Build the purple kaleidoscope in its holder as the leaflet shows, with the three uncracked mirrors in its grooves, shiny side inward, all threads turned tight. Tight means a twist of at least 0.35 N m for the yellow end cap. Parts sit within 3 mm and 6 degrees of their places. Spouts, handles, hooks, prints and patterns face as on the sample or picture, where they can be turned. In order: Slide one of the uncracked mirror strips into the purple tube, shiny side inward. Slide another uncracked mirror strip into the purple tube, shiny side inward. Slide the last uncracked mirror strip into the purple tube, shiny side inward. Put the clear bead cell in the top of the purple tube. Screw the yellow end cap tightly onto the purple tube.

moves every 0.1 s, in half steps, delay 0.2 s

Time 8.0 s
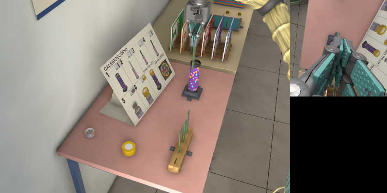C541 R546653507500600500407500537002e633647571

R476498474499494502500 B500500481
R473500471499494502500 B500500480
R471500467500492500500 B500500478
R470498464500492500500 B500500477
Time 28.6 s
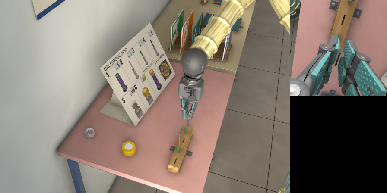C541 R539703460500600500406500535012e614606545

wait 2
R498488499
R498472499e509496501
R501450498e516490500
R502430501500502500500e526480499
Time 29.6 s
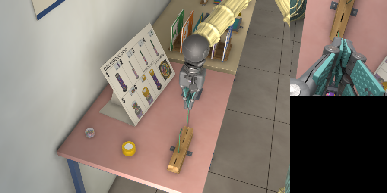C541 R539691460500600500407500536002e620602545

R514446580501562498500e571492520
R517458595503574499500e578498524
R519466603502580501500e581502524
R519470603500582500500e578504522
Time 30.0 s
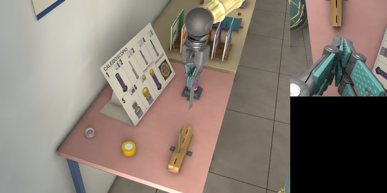C541 R542672473500600500425500566002e634599548

R519470603501584498500e572506519
R519470603503584499500e566506513
R519470603503582499500e557528526
R518470605503582499500e549540531
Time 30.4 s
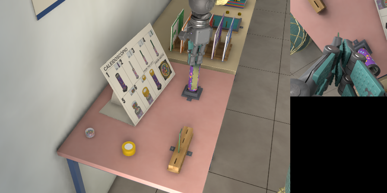C541 R546665495500600499475501597002e651600553

R518472605501584498500e543550534
R519474603501582498500e539546529
R518480593503574499500e536530518
R514490580503564499500e532516509
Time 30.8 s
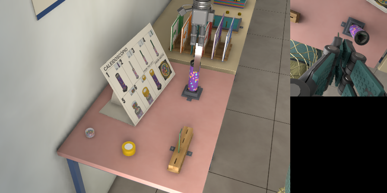C541 R550659517500600499535501594002e663609559

R509506553503546499500e521512507
R504520533503528499500
R501522514
R501512503500504500500
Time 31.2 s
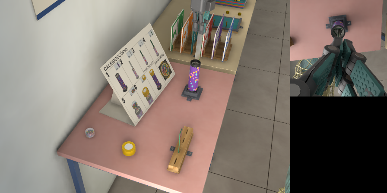C541 R554656534500600499573500568002e669614562

R501504498
hold
hold
hold
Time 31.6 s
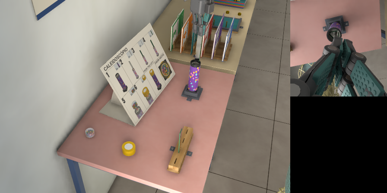C541 R554660536500600500577500564002e670615563

R501506498
R502514497
R501518498
R498518499
R498514499
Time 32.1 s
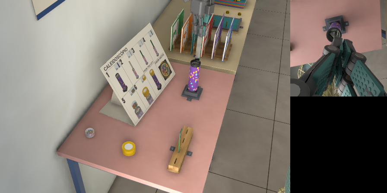C541 R554661536500600500577500564002e671616564

R501510498
hold
hold
hold
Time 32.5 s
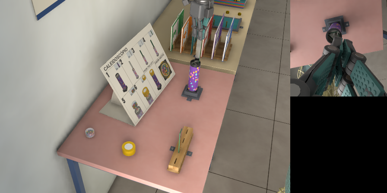C541 R554664536500600500577500564002e671617564

R499508497
R499522497e498514508
R500540500e495540520
R500554500e496550523
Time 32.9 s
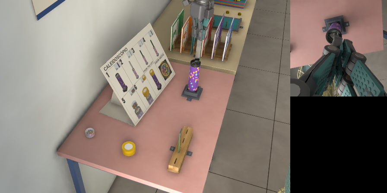C541 R554665536500600500577500564002e671617564

R500562500e497540517
R500562500e500528512
R499560497e497524510
R501560498
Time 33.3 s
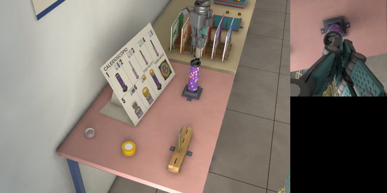C541 R554674536500600500577500564002e670625568

R500552500
R500538500
R499522497
R499512497502500501510
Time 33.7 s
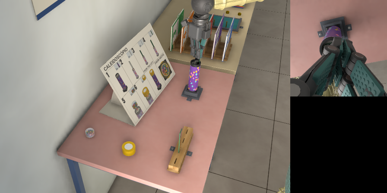C541 R554689536500600500577500564002e669630570

R500504500500500500509
hold
hold
hold
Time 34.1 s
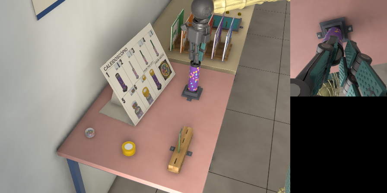C541 R554692536500600500577500564016e669631570

hold
R499490497
R497478494500500500539
R484470479500498500500
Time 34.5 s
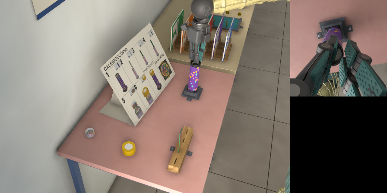C541 R554692536500600500577500564015e669631570

R468470459500496500500e461460484
R449480436502494501500e438448476
R435492421500492500500e417442468
R429498415500490500500e406444462
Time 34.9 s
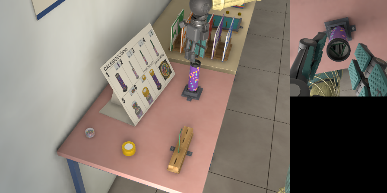C541 R551687532500600500576500565055e665625568

R428500412500490500500e406450460
R430500413499492502500e408456456
R430500413499492502500e409462454
R430500413499490502500e408468452
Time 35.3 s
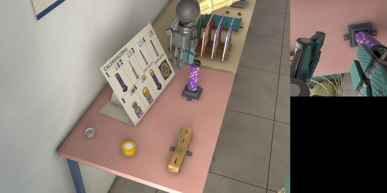C541 R536686515501600501572499570054e646613560

R428500412499490502500e409474450
R427500414499492502500e410478448
R429500415499492502500e412482445
R429500415499490502500e413486443
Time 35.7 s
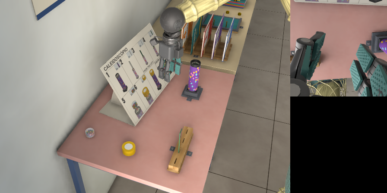C541 R523686499501600501568499574054e626606550

R428498412499490502500e415490439
R427500414499492502500e416496438
R427504419500490500500e417502436
R420512426499490502500e416510438
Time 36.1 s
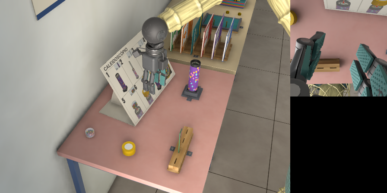C541 R508686481500600500562499578054e607602537

R414522437499488502500e417520440
R408534456499488502500e418534446
R405544473499488502500e422544451
R406554492501486503500e429552459
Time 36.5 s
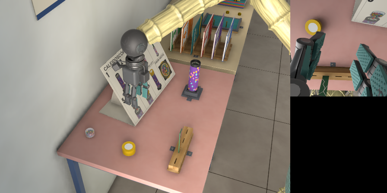C541 R489688463501600500556499583054e588604524

R408560507501486503500e434560467
R409564517501488503500e439564470
R411566523499488502500e440566468
R411566523501486503500e441570466
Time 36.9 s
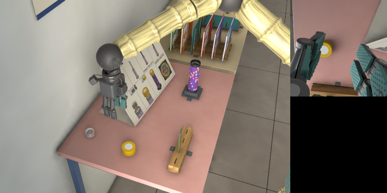C541 R471698459501600500548499588054e572615514

R414566522501488503500e445572464
R427568518501490503500e451570465
R443566515501492503500e461562471
R464554511501494503500e474544481
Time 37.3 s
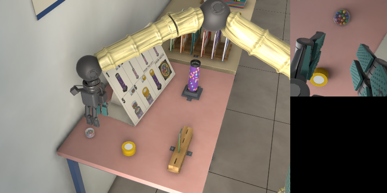C541 R450713464501600500539500592054e559630506

R482540508e486528492
R494524506e496512500
R499514502e499506502
R500506500e499504502
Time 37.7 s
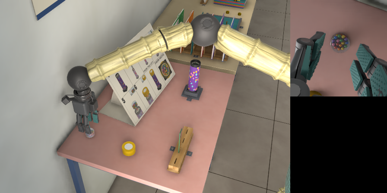C541 R441725466501600500535500594054e553641501

hold
hold
hold
hold
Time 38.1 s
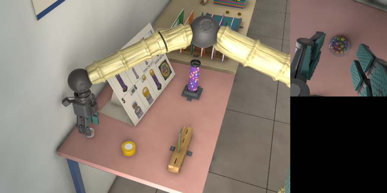C541 R441728466500600500535500594054e553642502

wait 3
R499508502
R498518503
R498526503
R499526502
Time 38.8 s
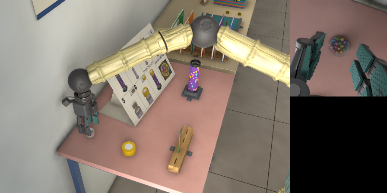C541 R441727466500600500535500594054e553642502

R500520500
R501510498
R501504498
hold
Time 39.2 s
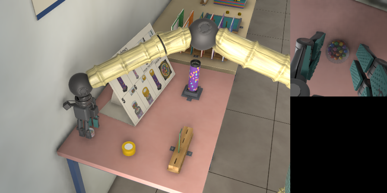C541 R441733467500600500535500594054e552644502

R500500500500500500478
hold
hold
hold
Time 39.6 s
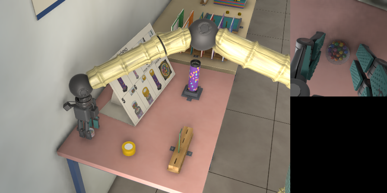C541 R441734467500600500535500594053e552645502

hold
R500500500500500500496
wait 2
R501488498
R503474499
R508450498500502500500e509476508
